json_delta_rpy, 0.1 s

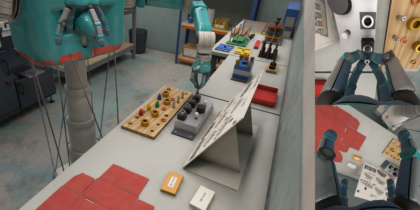R 416 -199 1242, 0 0 -100, 0 100 0, 126, tips 0 -73 123, 72 0 123, 0 72 123, -72 0 123. L 443 359 930, 0 -1 -100, -48 -88 1, 7, tips 0 8 122, 9 0 123, 0 -12 123, -11 0 123. Base. Camera 1009 -571 1434, -57 65 -50, 73 68 6

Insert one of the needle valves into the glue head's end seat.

{"left": {"position": {"x": -0.3, "y": 0.1, "z": -7.1}, "grip": 0.00}}
